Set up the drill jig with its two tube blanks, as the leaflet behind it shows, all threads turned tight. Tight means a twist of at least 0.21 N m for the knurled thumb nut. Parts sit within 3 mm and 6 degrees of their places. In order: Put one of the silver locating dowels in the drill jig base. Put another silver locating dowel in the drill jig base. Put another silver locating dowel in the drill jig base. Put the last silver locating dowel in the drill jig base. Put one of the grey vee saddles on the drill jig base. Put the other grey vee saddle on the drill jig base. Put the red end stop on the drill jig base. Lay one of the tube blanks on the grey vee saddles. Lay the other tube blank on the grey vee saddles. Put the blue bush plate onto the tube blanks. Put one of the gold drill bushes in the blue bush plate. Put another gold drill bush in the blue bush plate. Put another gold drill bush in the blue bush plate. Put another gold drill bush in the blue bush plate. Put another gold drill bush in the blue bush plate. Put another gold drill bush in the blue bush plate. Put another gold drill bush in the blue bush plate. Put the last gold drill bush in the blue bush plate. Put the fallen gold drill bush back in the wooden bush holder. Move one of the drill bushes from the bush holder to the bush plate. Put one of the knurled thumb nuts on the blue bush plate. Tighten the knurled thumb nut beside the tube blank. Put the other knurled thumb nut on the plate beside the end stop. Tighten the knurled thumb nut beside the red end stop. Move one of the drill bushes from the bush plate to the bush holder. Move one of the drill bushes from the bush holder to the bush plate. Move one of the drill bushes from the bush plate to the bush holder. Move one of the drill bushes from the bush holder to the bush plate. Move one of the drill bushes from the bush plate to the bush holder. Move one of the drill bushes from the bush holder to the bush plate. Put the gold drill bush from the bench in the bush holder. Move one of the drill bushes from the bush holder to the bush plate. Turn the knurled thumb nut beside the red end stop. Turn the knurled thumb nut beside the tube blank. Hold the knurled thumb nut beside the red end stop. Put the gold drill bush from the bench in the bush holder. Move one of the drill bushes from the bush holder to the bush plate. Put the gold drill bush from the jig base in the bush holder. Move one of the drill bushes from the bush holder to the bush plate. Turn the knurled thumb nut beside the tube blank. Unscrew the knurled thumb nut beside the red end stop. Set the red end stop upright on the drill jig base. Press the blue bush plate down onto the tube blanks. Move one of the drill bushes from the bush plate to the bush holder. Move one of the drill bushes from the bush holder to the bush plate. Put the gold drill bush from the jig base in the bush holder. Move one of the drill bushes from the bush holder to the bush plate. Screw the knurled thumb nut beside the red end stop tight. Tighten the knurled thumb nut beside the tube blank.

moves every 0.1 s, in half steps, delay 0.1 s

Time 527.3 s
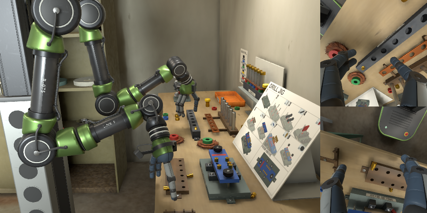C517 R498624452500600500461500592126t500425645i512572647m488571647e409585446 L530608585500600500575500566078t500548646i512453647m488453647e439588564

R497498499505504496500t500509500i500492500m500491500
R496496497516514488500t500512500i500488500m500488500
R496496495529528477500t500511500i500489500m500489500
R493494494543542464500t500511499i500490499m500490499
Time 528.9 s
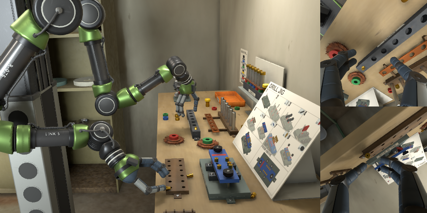C517 R496621452588546512513451586028t500477646i512522647m488522647e373563429 L530608585500600500575500566078t500548646i512453647m488453647e439588564

R503498501504528461500t500502500i500498500m500499500
R502502504502520472500t500506499i500495499m500495499
Rt500502500i500498500m500498500
Rt500501500i500499500m500499500
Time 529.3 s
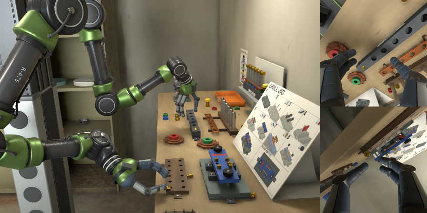C517 R497621452596527500515447583023t500480645i512520646m488520646e391565407 L530608585500600500575500566078t500548646i512453647m488453647e439588564

Rt500504499i500497500m500497500
Rt500501500i500499500m500500501
Rt500503499i500497499m500498499
Rt500499500i500499500m500499500
Rt500503499i500497499m500497499
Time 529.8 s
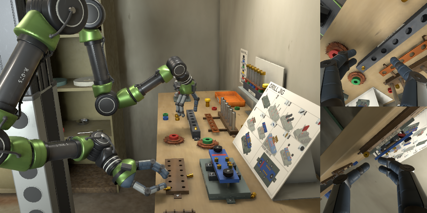C517 R497621452597526499515446583018t500483645i512518646m488518646e394566406 L530608585500600500575500566078t500548646i512453647m488453647e439588564

Rt500504499i500497499m500497499
hold
Rt500497501i500501501m500501501
hold
Ri500502501
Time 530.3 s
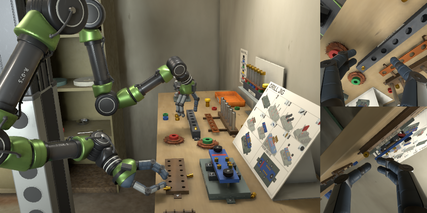C517 R497621452597526499515446583013t500485644i512515645m488516646e394566406 L530608585500600500575500566078t500548646i512453647m488453647e439588564

hold
hold
R498510501
R498518501499498498500
R498528501
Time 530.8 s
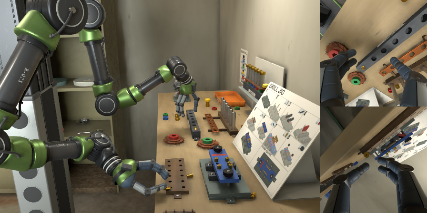C517 R497621452597526499515446583018t500482645i512517646m488517647e394566406 L530608585500600500575500566078t500548646i512453647m488453647e439588564

R498530501
R498526501500498500500
R498518501
hold
